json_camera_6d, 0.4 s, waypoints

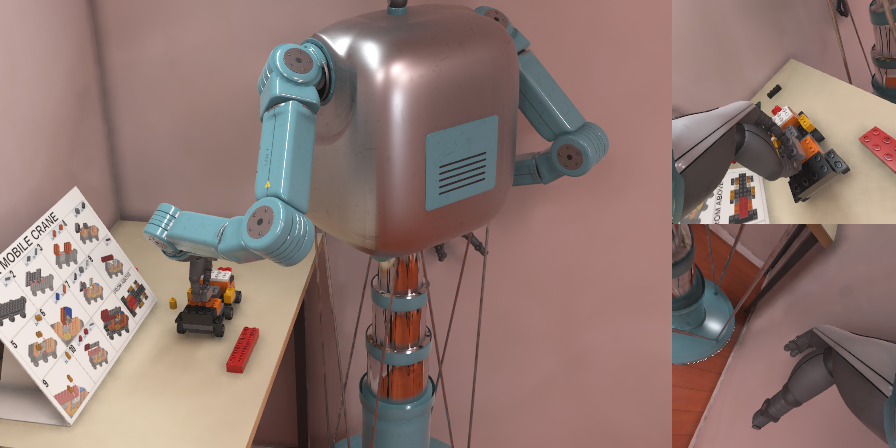R 305 72 2061, 42 83 37, -77 11 63, 96, tips 15 -12 123, 21 106 124, 4 106 125. L -272 133 1728, 2 89 46, -17 45 -88, 15, tips 15 -25 124, 17 -66 125, 6 -45 63. Base. Camera 982, -1 -89 -45
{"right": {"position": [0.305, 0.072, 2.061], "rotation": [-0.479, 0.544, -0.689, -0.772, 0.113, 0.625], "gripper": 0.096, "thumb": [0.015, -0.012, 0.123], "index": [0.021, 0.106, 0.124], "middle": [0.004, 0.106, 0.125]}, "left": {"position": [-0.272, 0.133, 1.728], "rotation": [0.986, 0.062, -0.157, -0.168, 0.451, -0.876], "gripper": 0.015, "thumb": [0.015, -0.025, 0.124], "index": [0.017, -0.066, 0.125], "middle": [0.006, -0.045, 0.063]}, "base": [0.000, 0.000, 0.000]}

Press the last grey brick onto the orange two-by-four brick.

{"right": {"position": [0.305, 0.071, 2.061], "rotation": [-0.478, 0.544, -0.690, -0.772, 0.113, 0.625], "gripper": 0.096, "thumb": [0.015, -0.012, 0.123], "index": [0.021, 0.106, 0.124], "middle": [0.004, 0.106, 0.125]}, "left": {"position": [-0.271, 0.134, 1.730], "rotation": [0.985, 0.062, -0.158, -0.169, 0.451, -0.876], "gripper": 0.000, "thumb": [0.018, -0.044, 0.119], "index": [0.018, -0.048, 0.120], "middle": [0.006, -0.045, 0.063]}, "base": [0.000, 0.000, 0.000]}
